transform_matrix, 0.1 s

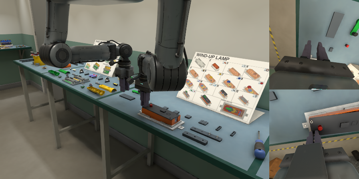R 293 58 862, 0 1 -100, 0 -100 -1, 8. L 313 224 892, 0 0 -100, 100 1 0, 23. Base. Camera -362 -514 1245, 67 66 -34, 70 -71 0
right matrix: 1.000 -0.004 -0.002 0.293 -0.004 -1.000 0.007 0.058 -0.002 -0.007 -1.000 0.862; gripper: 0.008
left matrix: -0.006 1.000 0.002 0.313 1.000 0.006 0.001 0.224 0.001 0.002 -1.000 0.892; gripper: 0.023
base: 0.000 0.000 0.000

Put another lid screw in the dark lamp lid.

right matrix: 1.000 -0.006 -0.001 0.292 -0.006 -1.000 0.002 0.054 -0.001 -0.002 -1.000 0.859; gripper: 0.000
left matrix: -0.006 1.000 0.001 0.313 1.000 0.006 0.001 0.223 0.001 0.001 -1.000 0.892
